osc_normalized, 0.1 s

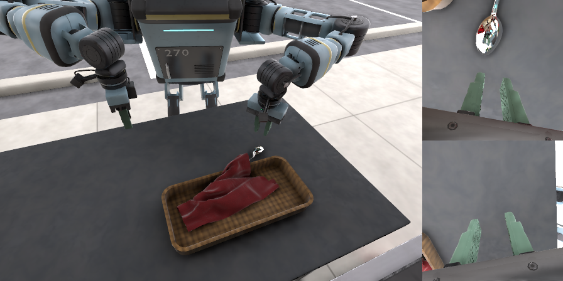R 464 -194 142, 0 -1 -100, -97 -25 0, 35. L 451 228 61, -6 5 -100, -63 -78 0, 23. Base. Camera 960 -2 552, -69 8 -72, 9 100 2

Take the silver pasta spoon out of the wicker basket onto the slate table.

[0.000, 0.000, 0.000, 0.000, 0.000, 0.000, 0.37, 0.052, -0.021, 0.025, -0.057, -0.065, -0.050, 0.58, 0.000, 0.000, 0.000]
